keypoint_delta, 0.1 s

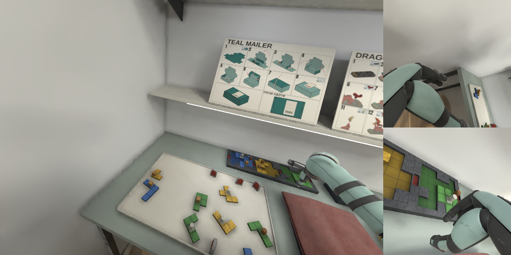R 569 458 395, 0 100 -4, 79 3 62, 17, tips 13 19 105, 12 60 105, 6 37 62. L -279 411 -207, 60 -15 78, 65 -47 -59, 81, tips 13 10 103, 18 -89 104, 3 -90 105. Base. Head -33 18. Camera 526, 6 49 87, 99 -12 0

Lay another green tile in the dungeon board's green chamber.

R465501473505500490494500513t500500500i500500500m500500499 L500500500500500500500500500 B500500500
